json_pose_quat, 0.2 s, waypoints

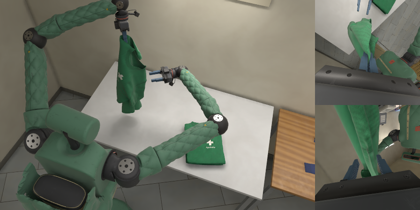R 769 -117 1325, -55 83 0, -83 -55 0, 53. L 695 18 1642, -21 -15 -97, -79 -55 26, 3. Base. Camera -357 -524 2609, 57 18 -80, 34 -94 2
{"right": {"position": [0.769, -0.117, 1.325], "rotation": [0.334, -0.624, 0.333, 0.623], "gripper": 0.053}, "left": {"position": [0.695, 0.018, 1.642], "rotation": [0.117, 0.879, -0.458, -0.061], "gripper": 0.003}, "base": [0.000, 0.000, 0.000]}

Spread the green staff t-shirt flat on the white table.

{"right": {"position": [0.760, -0.109, 1.328], "rotation": [0.334, -0.622, 0.336, 0.623]}, "left": {"position": [0.695, 0.018, 1.643], "rotation": [0.117, 0.879, -0.459, -0.061], "gripper": 0.001}, "base": [0.001, 0.000, 0.000]}
